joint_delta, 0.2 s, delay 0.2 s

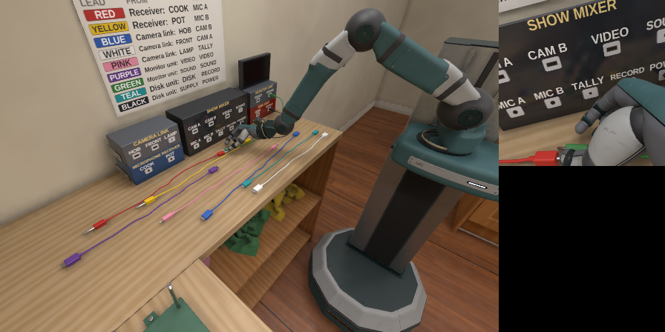R joints 69 54 101 -36 66, 344 -627 29, 73 -35 -59, -43 -90 0, 14, tips 15 26 124, 15 67 125, 7 43 74. Torso joints 650. Base. Camera 880 -37 540, -59 -53 -62, -67 75 0

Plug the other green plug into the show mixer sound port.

R500459516526500499t500500500i500500500m500500500 B500500500
